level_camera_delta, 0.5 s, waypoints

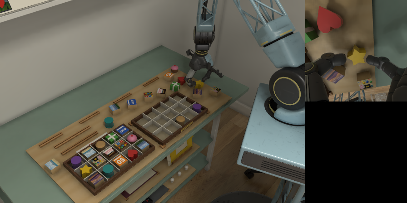R 254 952 1330, 4 100 3, 84 -5 55, 43, tips 0 -34 158, 30 124 157, 0 32 160, -30 124 157. Base. Camera 987, 1 63 78, 100 -2 0

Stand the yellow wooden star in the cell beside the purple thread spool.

R500500500500500500485t500506500i500500500m500491499r500500500 B500500500
